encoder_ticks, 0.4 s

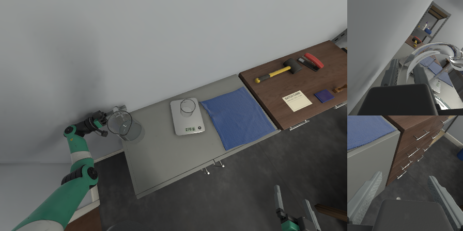R joints 60 -6 134 -146 83 134, 294 -441 988, 78 -25 -57, -16 -96 21, 80. L joints 54 20 62 -90 93 120, 403 342 974, 78 -63 0, -50 -61 61, 23. Torso joints 314. Base. Head 20 69. Camera 253 19 1525, 34 13 -93, 34 -94 0
2731,1982,3578,385,2991,3567,80,2663,2280,2756,1019,3108,3419,23,314,0,0,2048,2277,2830

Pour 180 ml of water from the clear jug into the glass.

2730,1982,3577,384,2989,3569,80,2667,2264,2808,1023,3107,3496,0,314,0,0,2048,2277,2829
